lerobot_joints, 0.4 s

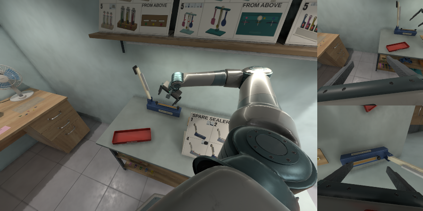R joints 82 75 -94 117 56 -67 122, 601 -475 208, 46 -12 -88, 85 35 40, 128. L joints 5 63 18 125 -91 74 -6, 535 385 344, 57 -52 -63, -62 -78 9, 128. Torso joints 802. Base. Head -36 43. Camera 121 -49 733, 59 -43 -68, -59 -81 0
{"right_j1.pos": 81.9, "right_j2.pos": 74.7, "right_j3.pos": -93.8, "right_j4.pos": 116.9, "right_j5.pos": 56.4, "right_j6.pos": -66.7, "right_j7.pos": 121.7, "right_grip.pos": 100, "left_j1.pos": 4.6, "left_j2.pos": 62.6, "left_j3.pos": 17.6, "left_j4.pos": 124.7, "left_j5.pos": -90.9, "left_j6.pos": 73.5, "left_j7.pos": -6.2, "left_grip.pos": 100, "t1.pos": 802.1, "forward.pos": 0.0, "left.pos": 0.0, "turn_left.pos": 0.0, "pan.pos": -36.1, "tilt.pos": 43.0}

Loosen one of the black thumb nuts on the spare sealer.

{"right_j1.pos": 82.3, "right_j2.pos": 76.4, "right_j3.pos": -96.3, "right_j4.pos": 115.6, "right_j5.pos": 65.1, "right_j6.pos": -75.5, "right_j7.pos": 127.1, "right_grip.pos": 100, "left_j1.pos": 4.6, "left_j2.pos": 62.6, "left_j3.pos": 17.5, "left_j4.pos": 124.7, "left_j5.pos": -90.9, "left_j6.pos": 73.5, "left_j7.pos": -6.2, "left_grip.pos": 100, "t1.pos": 802.2, "forward.pos": 0.0, "left.pos": 0.0, "turn_left.pos": 0.0, "pan.pos": -36.0, "tilt.pos": 43.0}
